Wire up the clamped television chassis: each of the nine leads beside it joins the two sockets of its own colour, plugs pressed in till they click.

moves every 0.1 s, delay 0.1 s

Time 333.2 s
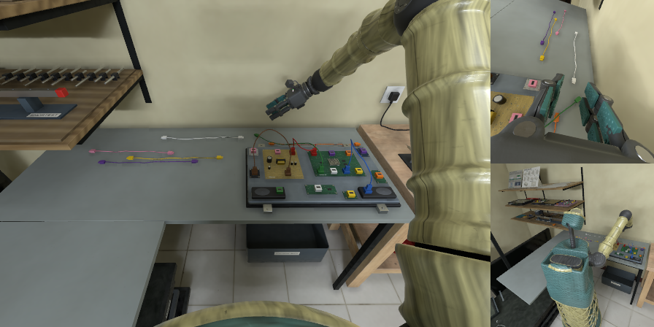C543 R530619459421560515518500598040e577512354 E488542

R486549521505527512500e537537509
R486546517505524510500
R486538513504518507500
R488529510502512504500
R489523507501507502500
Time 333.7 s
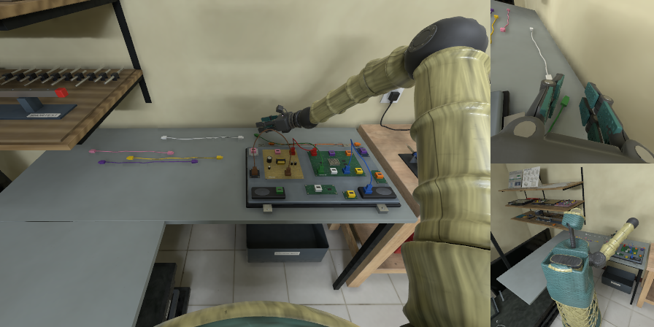C543 R522643469425544550556500583040e594531359 E488542

R491514505501504501500
R496506502
hold
hold
hold
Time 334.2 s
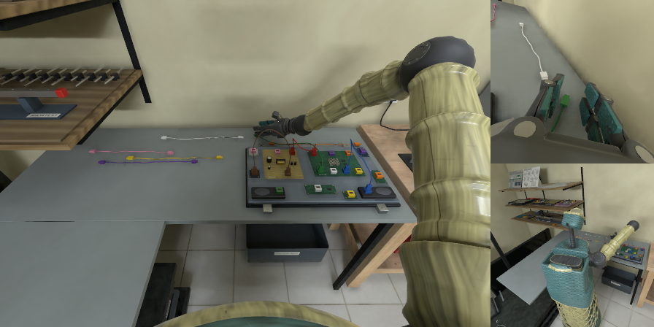C543 R520648471427542554560500580040e596539361 E488542

hold
hold
hold
R499500499500501500500
R499502498500503501500
R499503497500504501500
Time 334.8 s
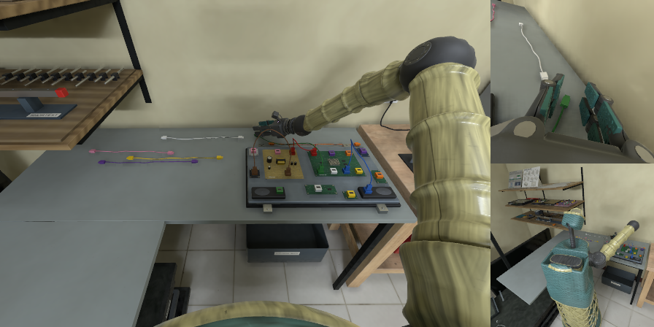C543 R520648471428542555561501579040e596539361 E488542

R499503497500504500500
R498502497500504500500
R498503497500504500490
R498503498500503500500
R498504500500502500488
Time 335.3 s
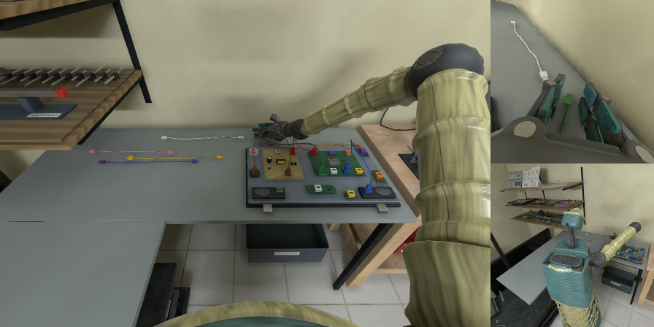C543 R519650470432542560567501574030e601542360 E488542

R498505501
R497504502
R497503502
R497504502
R497504502
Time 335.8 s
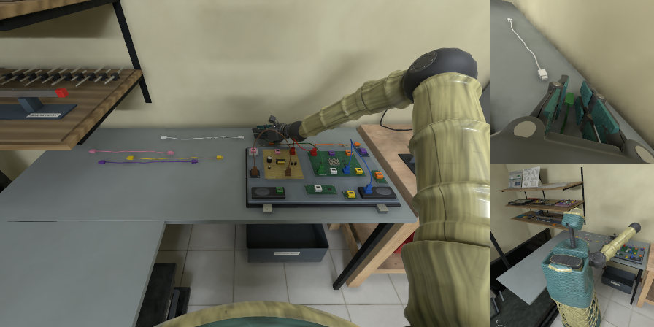C543 R518653470433542561568501574023e600544361 E488542

R497504502
R500500499
hold
hold
hold
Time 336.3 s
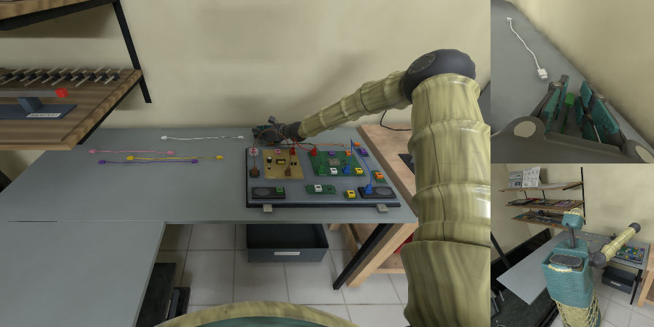C543 R518653471433542561568501574024e600545361 E488542

hold
hold
hold
R499500500500500500476
hold
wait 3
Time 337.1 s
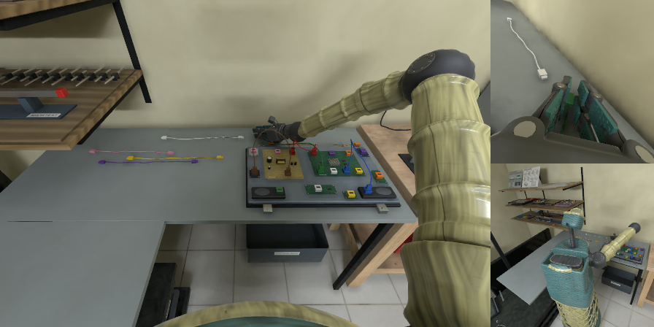C543 R518653471433542561568501574015e600545361 E488542

hold
R502485495500499500500
R504470489499498499500
R501460482497493496500e496456486
R494460476495487493500e473442488
R488460472493483490500e450433488
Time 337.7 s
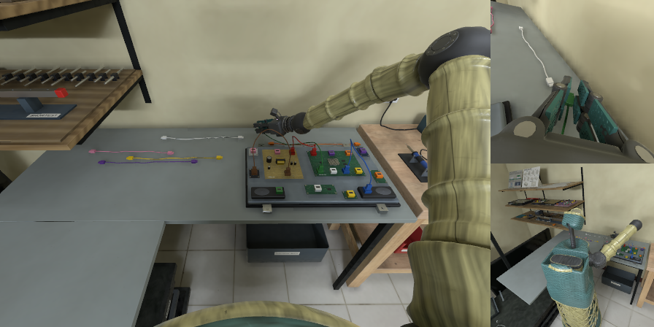C543 R518640465430545555562501579015e601535357 E488542

R486460469492480488500e435433486
R486460466492478486500e428439483
R486461466493476484500e429449482
R485462466494475483500e433458481
R485464466495475483500e439466480
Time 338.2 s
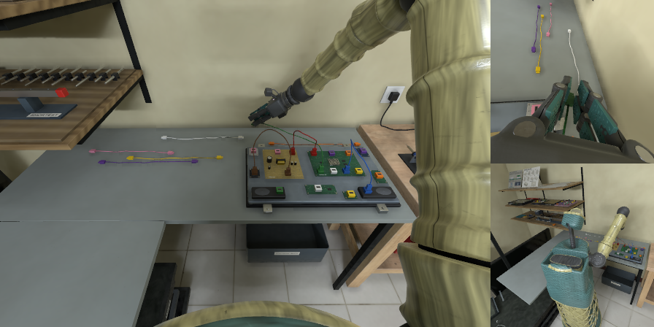C543 R512619448429568520527500596015e571502349 E488542

R486466466497475482500
R488468465499475482500
R491472463500474483500
R495476460502474483500
R500479458503475483500
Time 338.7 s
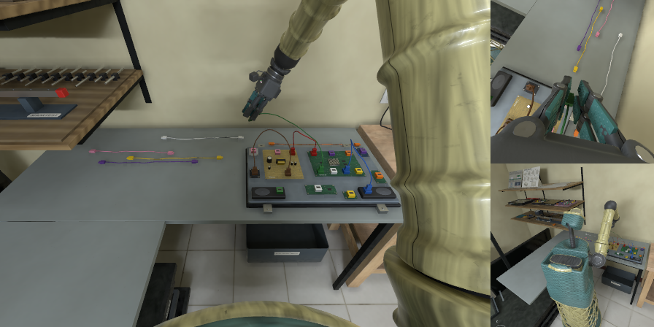C543 R506602429452587490481501598015e544486336 E488542

R504482456504475483500
R508487455506475484500
R512492455508475485500
R516496455509475485500
R519499454510475486500
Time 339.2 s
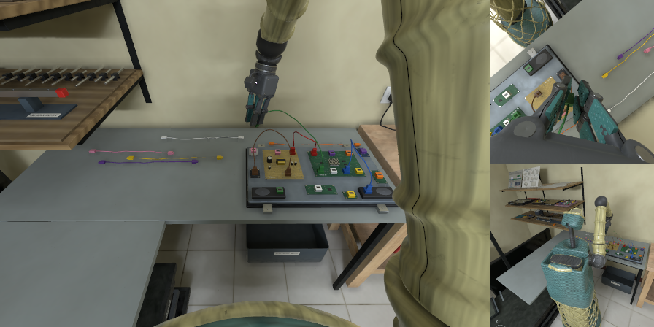C543 R510595405485598488439501580015e528472315 E488542

R522502454511475487500
R524504453512475488500
R526508453513475490500
R527515453514475491500
R525527458514476493500
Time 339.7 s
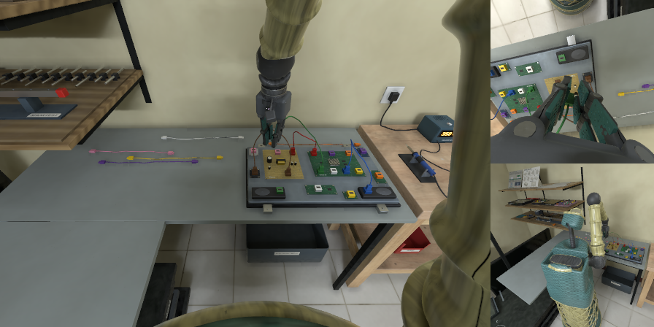C543 R523598380507599511410502543015e523459288 E488542

R520542467515476494500
R514552480514478496500
R508555491513481497500
R503551497509486499500
R500542499505492500500
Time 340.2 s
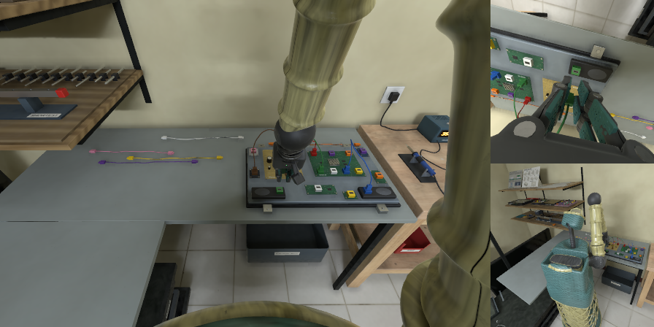C543 R532623366505592539400504505015e523460290 E488542

R500532499
R500526499
R500517500
R500508500
hold
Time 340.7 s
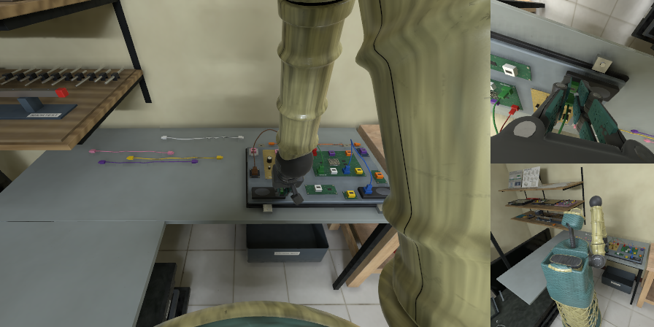C543 R532638366503591541400504501015e519470307 E488542

hold
hold
hold
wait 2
R500500500
R499503500500500499500
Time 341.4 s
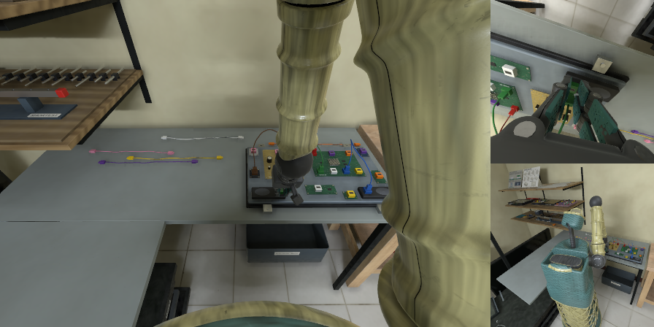C543 R532638366503591541400503501015e519470308 E488542

R499505500499500499500
R499505500
R500505500
R501505500
R500506500
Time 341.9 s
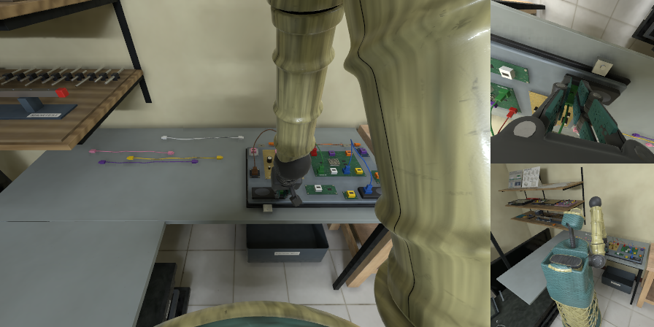C543 R532640366504591540400504501015e517472310 E488542

R500507500
R500508500
R500510500
R500511500
R500512501
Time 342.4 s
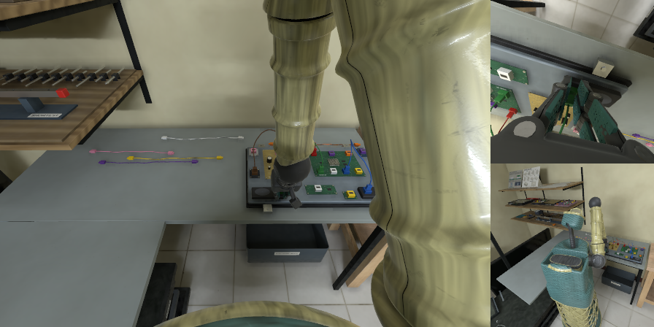C543 R532642367504591542400504501015e515474312 E488542

R500500500499500500500
hold
R500500500
hold
hold
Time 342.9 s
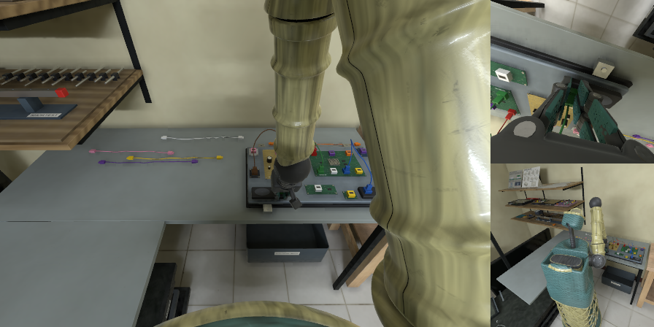C543 R532642366504591542400504501015e516474312 E488542

hold
R500500500499500500500
hold
hold
R500501500500500500510
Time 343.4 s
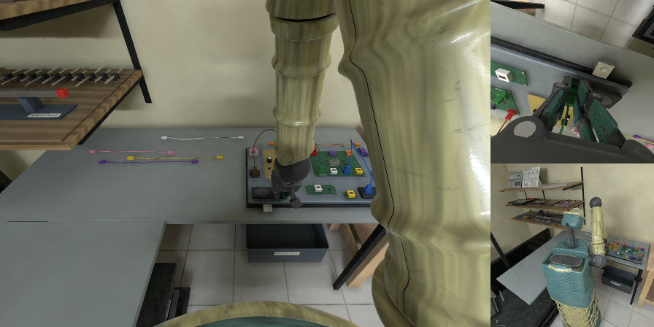C543 R532642366504591541400504501015e516474312 E488542

R500501500500500500508
R500500500
hold
R500497498499500499500
R500487493494500500500
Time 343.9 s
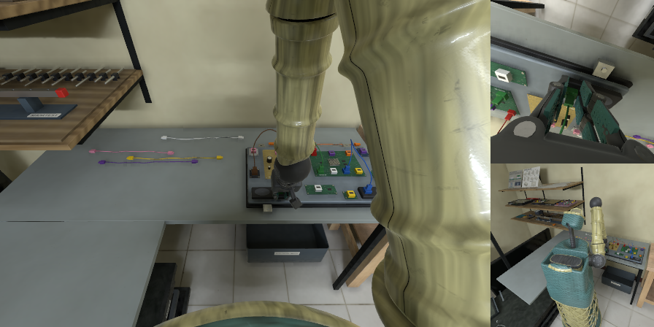C543 R532642366504591541400504501023e517474312 E488542

R500475488488501500500
R501469485481501500500
R501467484475501500500
R500464483472501500500
R499458483474501501500
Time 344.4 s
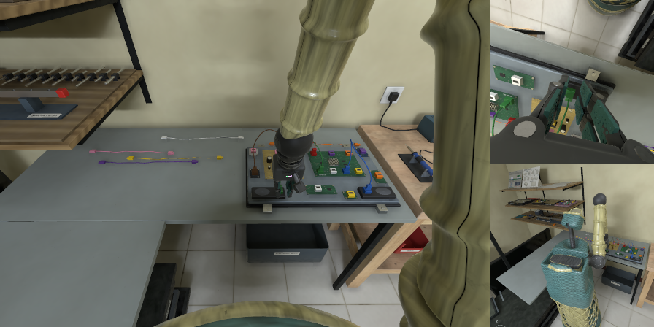C543 R532630360504599515400504501023e533463302 E488542

R498449490483500501500
R496442501492498500517
R492444517493493500500
R488452533491487499500
R486469548490484499500
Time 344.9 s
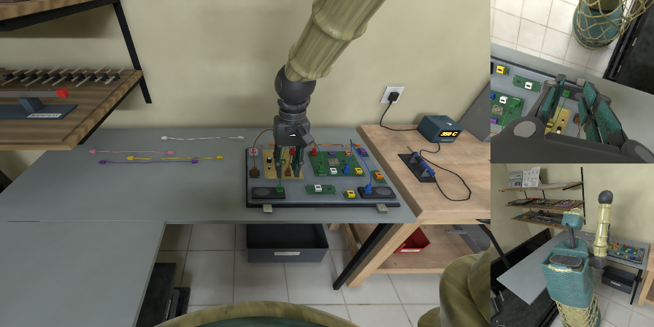C543 R530602359504599487400503495040e549456289 E488542

R483485556489483498500
R481495559488481497500
R479502559488480497500
R480506557489479496500
R481507556490479494500
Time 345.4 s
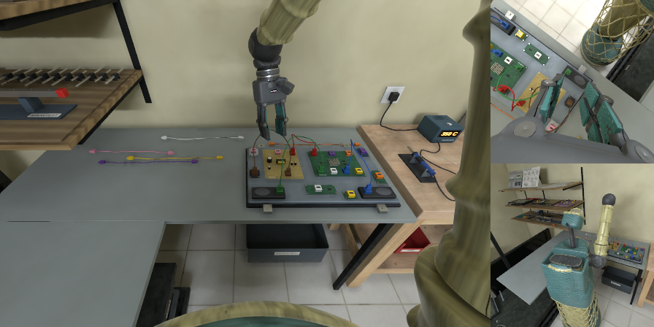C543 R521593388515594470408502462040e547468313 E488542

R481507554490479493500
R480507552490479493500
R481508551491480492500
R481508550492480491500
R480510548493480491500
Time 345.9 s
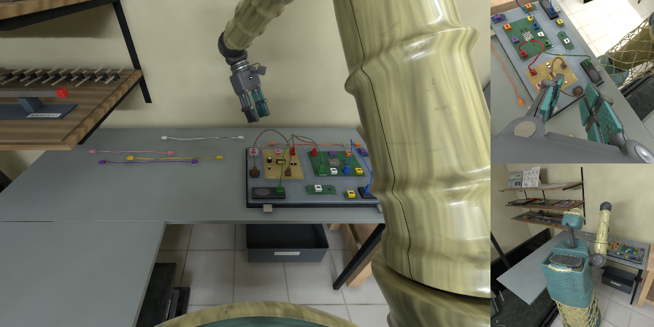C543 R511596417539584462429502429040e530493339 E488542

R480513547493479490500
R481518547494479489500
R481524546495479489500
R481533545496477488500
R481541542497477487500
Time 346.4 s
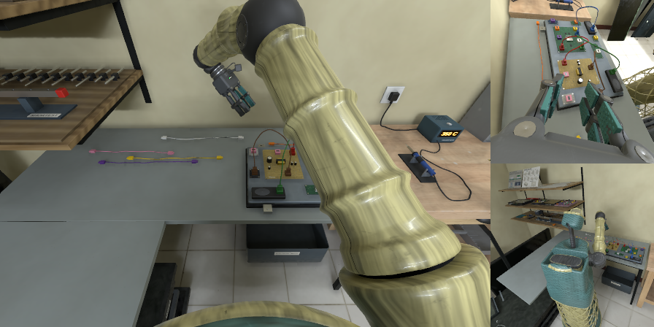C543 R501604443566570472461501408040e509525354 E488542

R482548538498477486500
R484552534498478487500
R486551528499481488500
R489549523501483490500
R492543515501486492500
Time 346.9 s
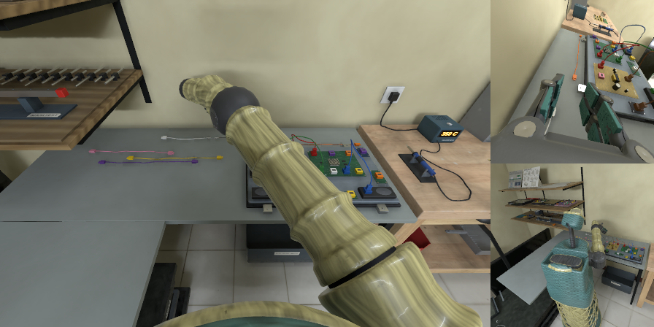C543 R493628463586551498498500400040e494567359 E488542

R495537507501489494500
R497529503501492496500
R498522501501495498500
R499513500500497499500
hold
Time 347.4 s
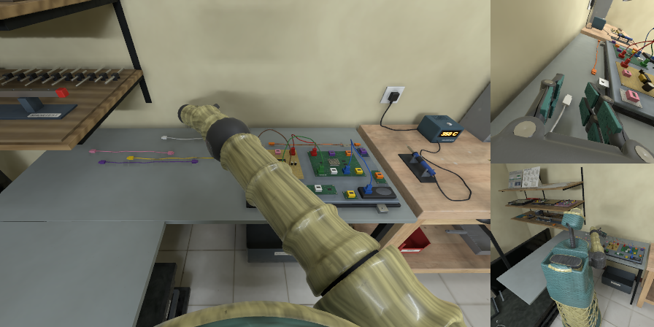C543 R490647467590542514515500401040e490582358 E488542

hold
hold
hold
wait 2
R501500500
hold
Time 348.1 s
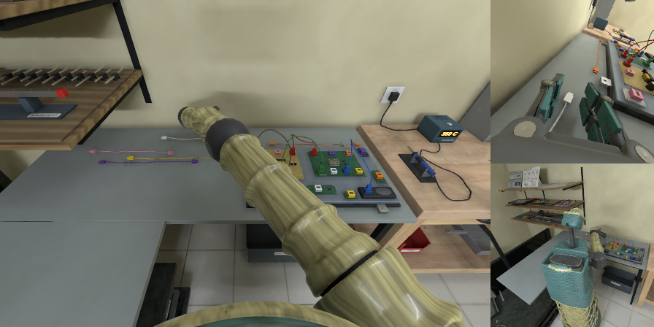C543 R490648467590542515517500401040e490582357 E488542

hold
hold
R501500500
R502502500500501499500
R503504500500501499490
R503506501
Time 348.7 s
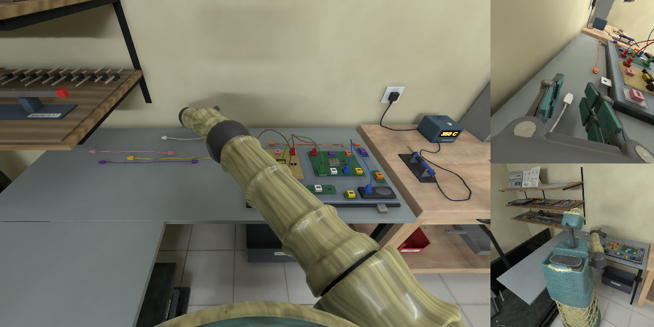C543 R491649467590541514516500401039e490584358 E488542

R503504501500500500490
R503504500
R503504500
R503504500
R503504500
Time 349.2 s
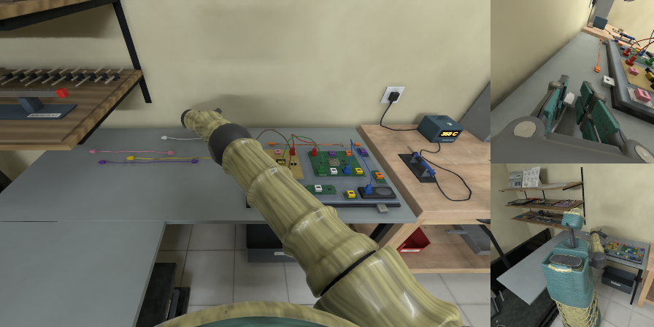C543 R493651467590541514516500401024e491586358 E488542

R503504500
R503505500
R500500500
hold
hold
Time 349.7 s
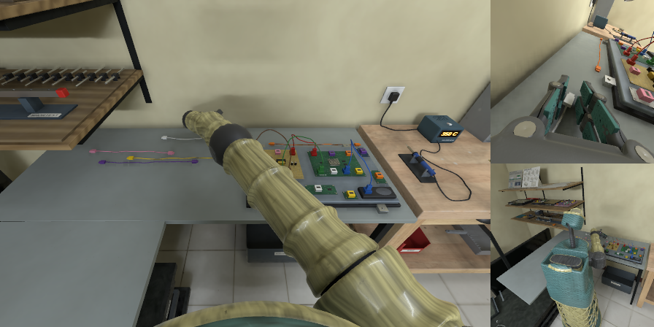C543 R494652468590541514516500401024e492587358 E488542

hold
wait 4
R499500500500500500476
hold
hold
hold
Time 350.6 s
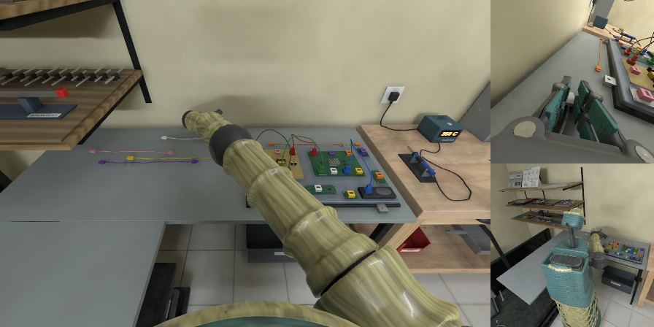C543 R493652468590541514516500401015e492587358 E488542

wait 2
R504485500
R510470501500500502500
R520463501500500506500
R530467500498501510500
R542470502497501515500
